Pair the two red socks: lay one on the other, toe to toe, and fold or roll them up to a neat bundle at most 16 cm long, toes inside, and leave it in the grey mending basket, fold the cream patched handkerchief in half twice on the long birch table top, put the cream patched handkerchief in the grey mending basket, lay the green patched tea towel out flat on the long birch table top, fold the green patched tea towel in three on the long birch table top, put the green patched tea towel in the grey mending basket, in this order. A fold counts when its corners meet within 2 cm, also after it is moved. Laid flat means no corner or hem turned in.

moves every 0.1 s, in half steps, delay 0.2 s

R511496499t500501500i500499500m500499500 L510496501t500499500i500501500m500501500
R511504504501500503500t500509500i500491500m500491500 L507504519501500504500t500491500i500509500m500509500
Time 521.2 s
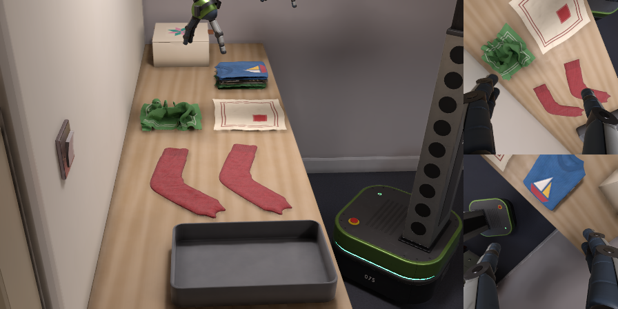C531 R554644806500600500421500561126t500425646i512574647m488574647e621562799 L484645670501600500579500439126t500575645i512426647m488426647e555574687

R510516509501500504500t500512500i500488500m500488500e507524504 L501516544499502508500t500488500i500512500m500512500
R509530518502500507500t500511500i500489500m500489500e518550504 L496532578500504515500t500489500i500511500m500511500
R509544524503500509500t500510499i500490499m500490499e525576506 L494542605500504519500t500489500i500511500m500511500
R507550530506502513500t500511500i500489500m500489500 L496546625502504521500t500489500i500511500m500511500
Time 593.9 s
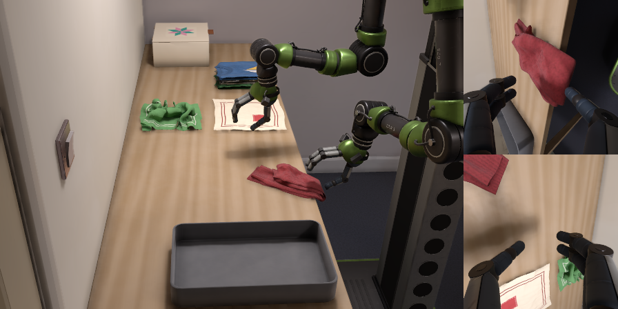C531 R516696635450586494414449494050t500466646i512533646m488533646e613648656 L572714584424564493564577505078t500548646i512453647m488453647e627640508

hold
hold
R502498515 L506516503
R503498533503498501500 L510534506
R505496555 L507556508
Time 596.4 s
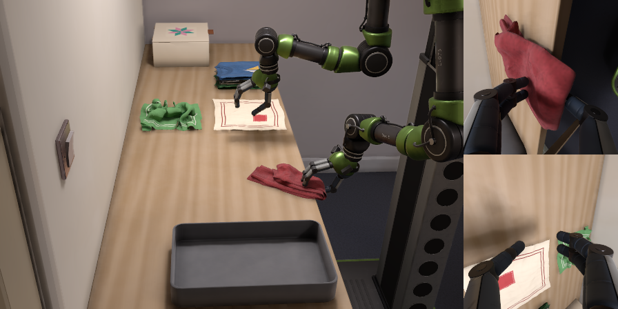C531 R518695658448585497415448493050t500466646i512533646m488533646e618648654 L567724585424564494564576505036t500527646i512474647m488474647e629643514

R502498508 L505494501t500495500i500505500m500506500
R502498508 L505494501t500495500i500505500m500506500
R502500508 L507496500t500495500i500505500m500506500
R502500508 L507496500t500495500i500505500m500506500
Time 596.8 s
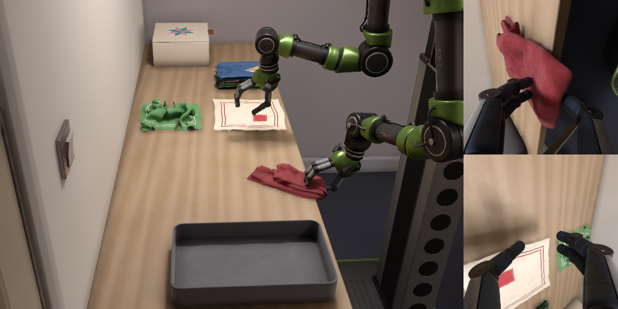C531 R519695660448585498415448492050t500466646i512533646m488533646e618648654 L568723585424564494564576505024t500521646i512479647m488480647e629642513

R502500508 L507496500t500495500i500505500m500506500
R502498508 L507494500t500495500i500505500m500507499
R502498508 L507494500t500495500i500506500m500507499
R502498508 L507494500t500494500i500506500m500507500
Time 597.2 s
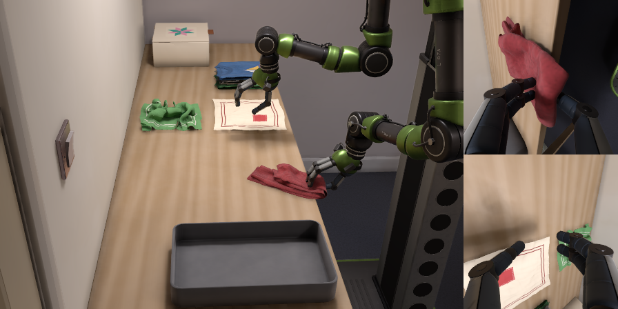C531 R519695661448585498415448492050t500466646i512533646m488533646e618648654 L568723585424564494564576505012t500515646i512485647m488487647e628642513

R502500508 L503490501499500498500t500494500i500506500m500506500
R502500508 L493470500501500490500t500493499i500507499m500507499
L478446499501500483500t500498499i500508499m500510498
L459422497503500470500i500509498m500505498
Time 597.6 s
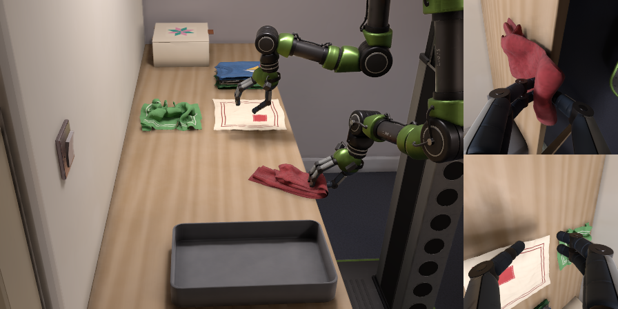C531 R519695662448585498415448492050t500466646i512533646m488533646e618648654 L569722585424565494564576505005t500512647i512489648m488490648e628642512

L442408497504500463500i500510498
L433410498503506461500t500490496i500507497m500509496
L433424500502514464500t500480491i500513493m500516493
L441448502501526474500t500472485i500519489m500523489
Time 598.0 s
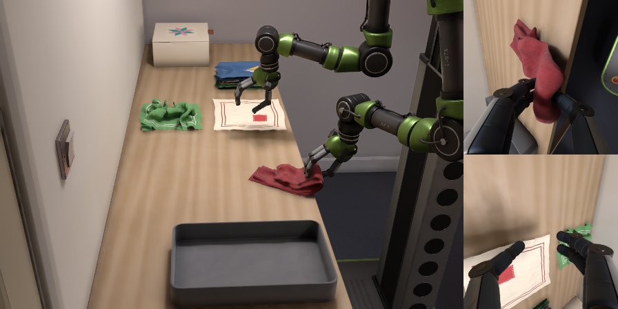C531 R519695663448585498415448492050t500466646i512533646m488533646e618648654 L564711585434575495575566506004t500514647i512493648m488492649e635642517

L450466506501536483500t500470483i500522488m500524487
L459478510501542490500
L463484512500546493500
L468488512500546496500
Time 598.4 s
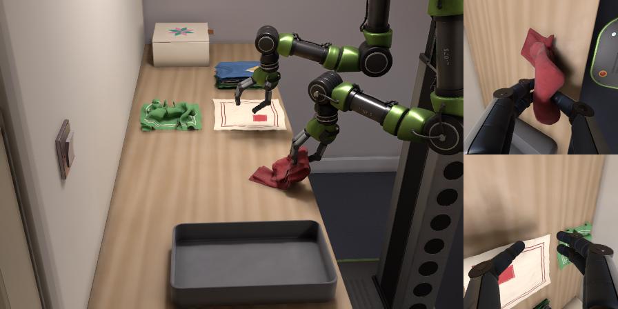C531 R519695663448585498415448492050t500466646i512533646m488533646e618648654 L554701585449586503586551496001t500512646i512493647m488494648e634646530

L470492513498546497500
L477498512495546499500
L481506511491546501500
L484508512490546503500
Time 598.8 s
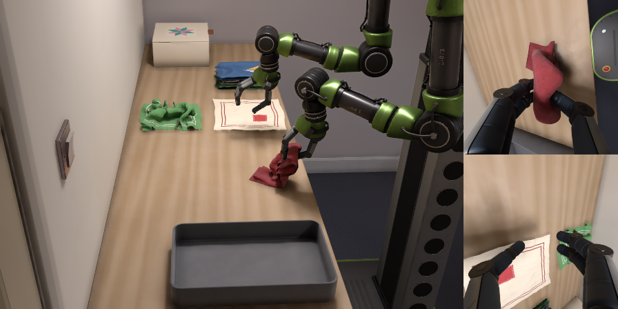C531 R519695663448585498415448492050t500466646i512533646m488533646e618648654 L547698588455587517583548473001t500512646i512493647m488494648e630647535

L485514514489546502500
L479524519490538499500
L473534525490528494500
L477528520492516495500
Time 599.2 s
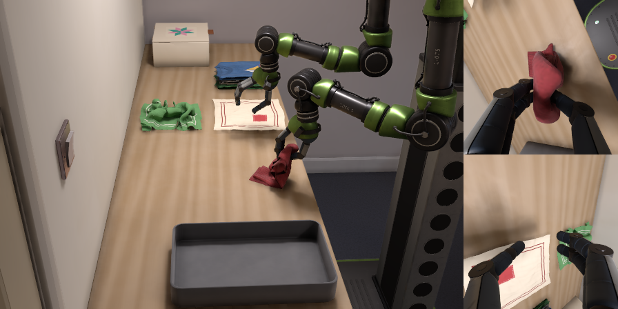C531 R519695663448585498415448492050t500466646i512533646m488533646e618648654 L544700590460588524572547449001t500511646i512493647m488494648e626648538

L488516512
hold
hold
hold
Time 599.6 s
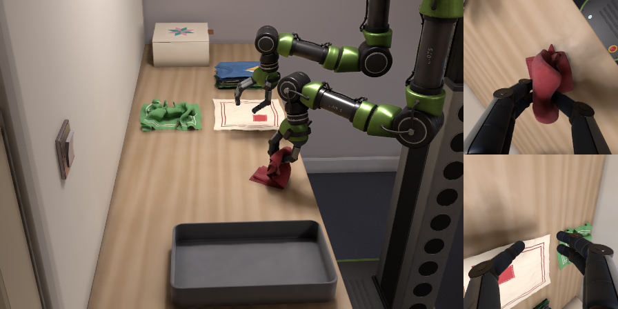C531 R519695663448585498415448492050t500466646i512533646m488533646e618648654 L540705593465590525566542438001t500511646i512493647m488494648e620648542

hold
hold
hold
L489524509496500493500
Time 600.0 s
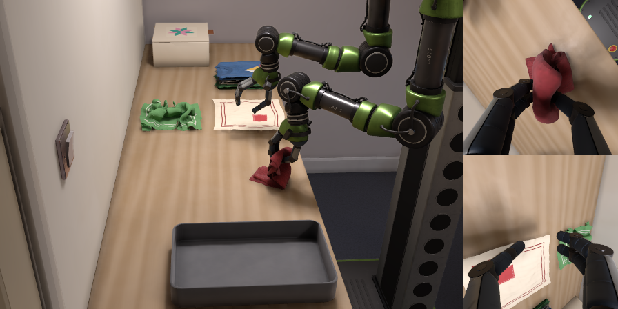C531 R519695663448585498415448492050t500466646i512533646m488533646e618648654 L541705593465590525566542438001t500511646i512493647m488493648e620648542

L481548518492498486500t500473485i500521489m500523488
L477558520490498483500t500484491i500510494m500511493
L482550517492498486500t500507499i500488499m500488499
L488530512495498491500t500524500i500475499m500475499
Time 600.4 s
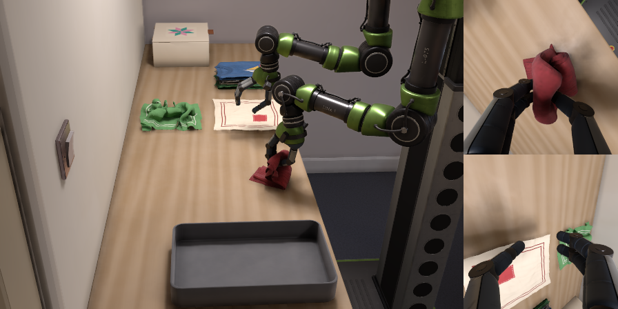C531 R519695663448585498415448492050t500466646i512533646m488533646e618648654 L538710595469593522568537437001t500511646i512493647m488493648e616649544

L492514507t500528500i500476499m500475499
L494502506499500498500t500526500i500478500m500477500
L494498506t500518499i500489500m500489500
L494498506t500512499m500495500
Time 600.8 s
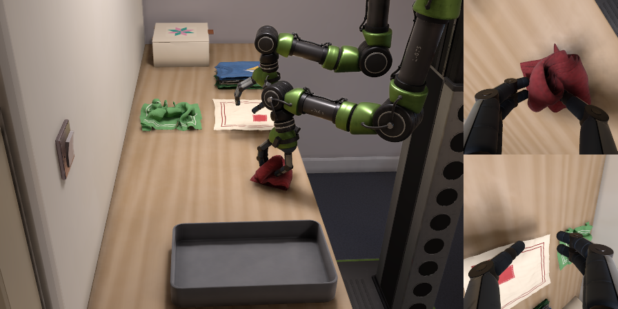C531 R519695663448585498415448492050t500466646i512533646m488533646e618648654 L536715597474595519571532437044t500532645i512472646m488471647e609648549

L494498506t500507499i500499500
L492498507t500503500
L492498507t500500501
L489498509t500498501
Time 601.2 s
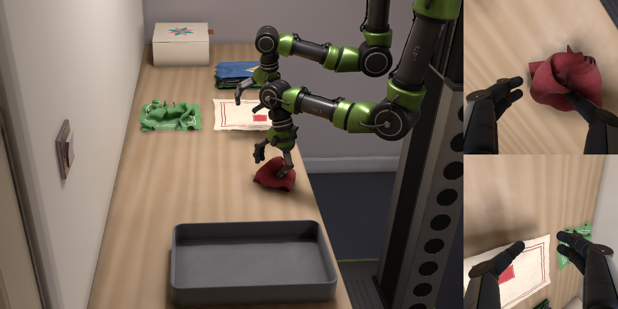C531 R519695663448585498415448492050t500466646i512533646m488533646e618648654 L535715598475595519571531437064t500545644i512464647m488464647e608648550

L487498513t500496501
L477498520500500500500t500495500
L471496526t500494500
L468488528t500494500
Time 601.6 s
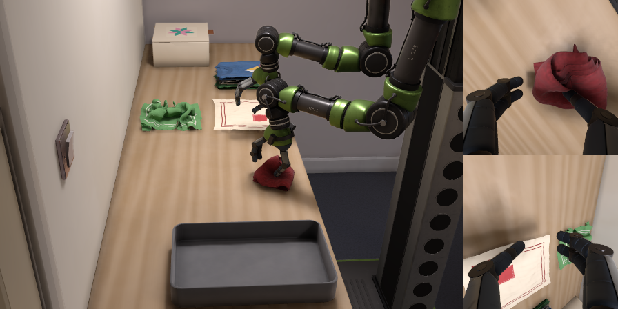C531 R519695663448585498415448492050t500466646i512533646m488533646e618648654 L533715600475595519571531437062t500543645i512464647m488464647e605648552

L473478525504500502500t500495500
L479462519508500509500
L487448513511500514500t500504500i500495500m500495500
L492442507515496517500t500514500i500487500m500487500
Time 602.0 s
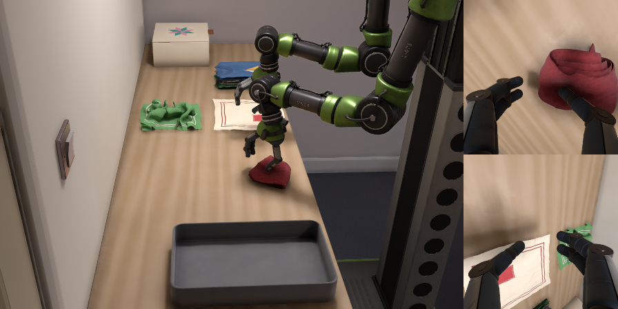C531 R519695663448585498415448492050t500466646i512533646m488533646e618648654 L527712605474595519571532437056t500537645i512464647m488464647e600647556

L498446501515488514500t500522500i500479500m500479500
L503460498516476507500t500525500i500477500m500475500
L506476494516466500500t500524500i500477500m500477500
L509490492516458495500t500515501m500486500
